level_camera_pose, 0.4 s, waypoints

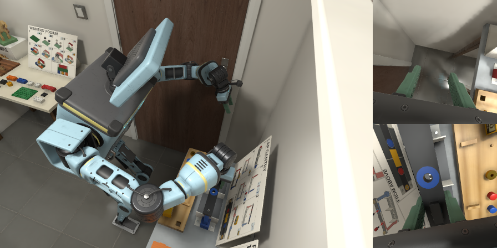R 161 886 491, 0 100 0, -94 0 33, 35. L 258 817 902, 41 91 -6, -32 8 -94, 52. Base. Camera 1030, 3 73 69, 100 -4 0
R540721373500600500406500533035 L565704476541591494468508406052 B500500500

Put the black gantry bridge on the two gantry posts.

R540724373501600499406501533025
